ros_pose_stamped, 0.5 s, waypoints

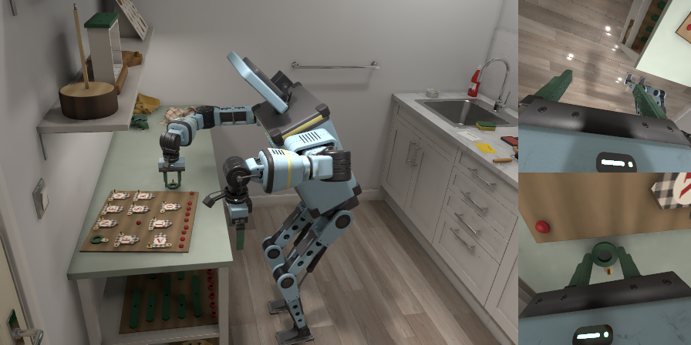R 571 -91 29, 1 -1 -100, 100 -8 1, 46. L 428 579 214, 0 0 -100, 0 -100 0, 110. Base. Camera 649 1609 977, -24 -85 -47, -97 25 4
right_pose: {position: {x: 0.5708, y: -0.0911, z: 0.0286}, orientation: {x: 0.736, y: 0.677, z: 0.000, w: 0.005}}
right_gripper: {position: 0.0457}
left_pose: {position: {x: 0.4281, y: 0.5788, z: 0.2138}, orientation: {x: -1.000, y: -0.001, z: 0.000, w: 0.000}}
left_gripper: {position: 0.1100}
base: {forward: 0.0000, left: 0.0000, turn_left: 0.000}

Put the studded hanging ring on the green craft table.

right_pose: {position: {x: 0.5708, y: -0.0912, z: 0.0138}, orientation: {x: 0.733, y: 0.680, z: 0.000, w: 0.005}}
right_gripper: {position: 0.0358}
left_pose: {position: {x: 0.4280, y: 0.5787, z: 0.2141}, orientation: {x: -1.000, y: -0.001, z: 0.000, w: 0.000}}
